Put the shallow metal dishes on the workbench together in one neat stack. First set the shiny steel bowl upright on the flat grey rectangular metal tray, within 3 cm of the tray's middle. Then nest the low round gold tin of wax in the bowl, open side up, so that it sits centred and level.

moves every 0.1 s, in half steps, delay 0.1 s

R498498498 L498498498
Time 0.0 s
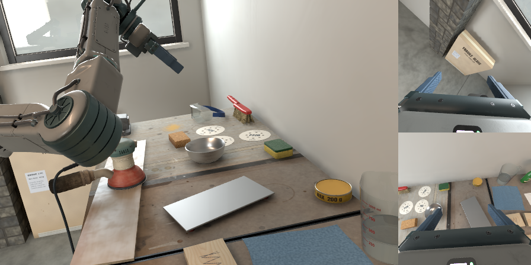C519 R483532466567573514518503402110e449539382 L238532650487573567569458559110e180526561

R498502498e500504500 L498500498
R498510498e502514502 L498510498e500510500
R498522496e504530502 L498522498e500524500
R500536498e500540500 L500536498e500538500
R500550498e512572515 L498550498e501562506
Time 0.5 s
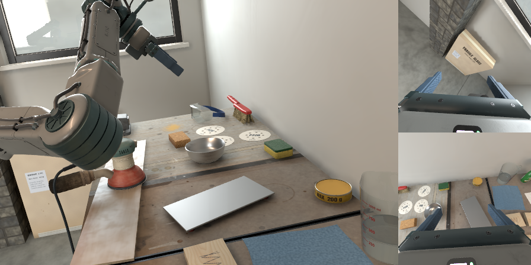C519 R483535466567573514518503402110e449543382 L238535650487573567569458559110e180530561

R498564498e518588522 L498562498e502590514
R498570496e516590520 L498568498e502600518
R500566496e507576511 L498566498e501580508
R498564496e504568504 L498562498e502570504
R499560494e500562500 L496558496e500558500
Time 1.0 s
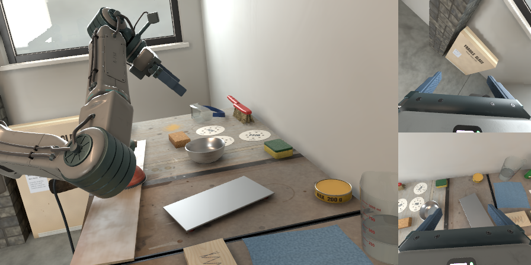C519 R483547467566574514517502402110e451558385 L238548650487573567569458559110e180546563

R499564494e502564502 L498560496e502568502
R499562494e500562500 L498560498e500562500
R498562496e500562500 L498562498e500558498
R498562496e500562500 L498562500e500560500
R498564496e502564502 L498562498e500566502
